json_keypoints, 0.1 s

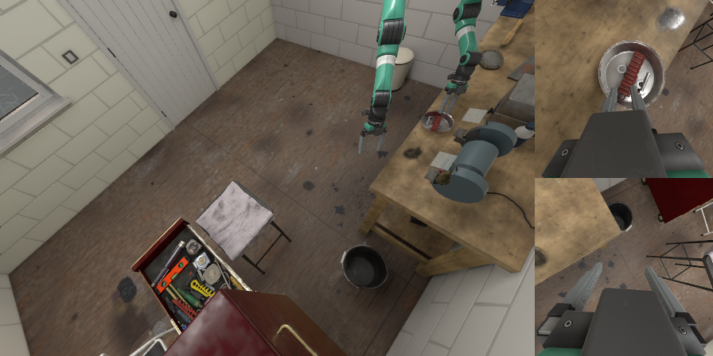R 488 -449 169, 31 -16 -94, -3 -99 16, 80. L 346 35 71, 37 -31 -88, -27 -94 21, 23. Base. Camera 1021 -875 1106, -51 -7 -86, 23 95 -21
{"right": {"points": [451.4, -430.3, 281.4, 489.8, -399.9, 161.0, 487.2, -498.6, 176.8]}, "left": {"points": [301.6, 71.6, 176.2, 339.7, 14.4, 75.5, 351.5, 54.9, 66.2]}, "base": [0.0, 0.0, 0.000]}

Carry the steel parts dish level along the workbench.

{"right": {"points": [451.2, -430.1, 281.1, 489.6, -399.7, 160.7, 487.0, -498.4, 176.5]}, "left": {"points": [300.7, 89.8, 174.7, 344.8, 32.4, 76.3, 349.3, 76.5, 63.4]}, "base": [0.0, -0.1, 0.000]}
